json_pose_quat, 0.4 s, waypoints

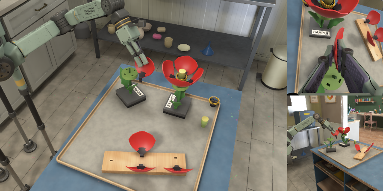R 792 251 215, 64 -23 -73, 4 -94 33, 7. Base. Camera 1169 -475 816, -33 64 -70, 89 46 0
{"arm": {"position": [0.792, 0.251, 0.215], "rotation": [0.149, 0.927, 0.073, 0.335], "gripper": 0.007}, "base": [0.000, 0.000, 0.000]}

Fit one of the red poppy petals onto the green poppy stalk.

{"arm": {"position": [0.778, 0.300, 0.229], "rotation": [0.276, 0.905, -0.022, 0.323], "gripper": 0.008}}
